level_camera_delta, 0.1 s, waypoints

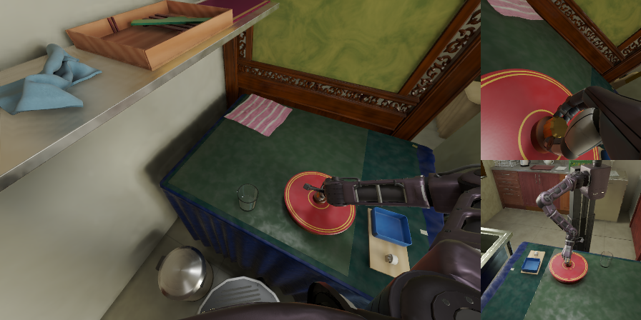R 310 625 328, 0 100 -1, 53 0 85, 25, tips 14 20 104, 20 57 105, 5 57 105, -8 33 50, -18 33 45. Base. Camera 724, 0 78 62, 100 0 0

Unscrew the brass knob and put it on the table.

R500500500501438500486t499515496i499494499m500493498r500501499l500501499 B500500500
